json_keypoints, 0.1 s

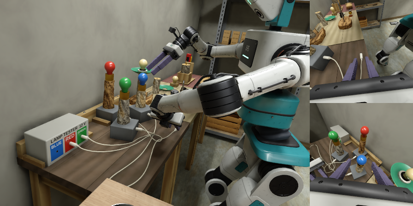R 542 -121 1019, 63 31 -71, 44 -90 0, 82. L 386 17 802, -22 -73 -64, -96 28 0, 32. Base. Camera 368 910 1239, 12 -93 -35, -98 -17 10
{"right": {"points": [465.6, -157.7, 1104.2, 519.4, -75.3, 1018.9, 564.0, -166.5, 1019.3]}, "left": {"points": [412.3, 105.3, 878.8, 361.7, 24.5, 801.5, 411.1, 9.8, 801.6]}, "base": [0.0, 0.0, 0.000]}

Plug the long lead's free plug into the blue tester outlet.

{"right": {"points": [465.9, -157.7, 1104.0, 519.8, -75.3, 1018.7, 564.3, -166.5, 1019.0]}, "left": {"points": [406.9, 80.5, 866.1, 355.4, 0.0, 789.0, 404.7, -15.0, 789.0]}, "base": [0.1, 0.0, 0.000]}
